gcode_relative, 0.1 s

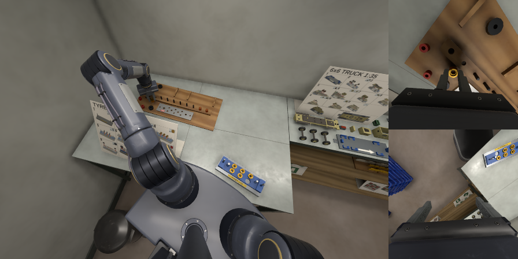R 331 -429 1158, 1 0 -100, 29 96 0, 110. L 391 618 823, 0 0 -100, 82 -57 0, 22. Base. Head 35 61. Camera 26 38 1576, 39 27 -88, 57 -82 0

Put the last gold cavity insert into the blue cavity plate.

T2 G91 G1 X-0.1 Y-4.9 Z19.5 A0.0 B0.0 C0.0 S0.0
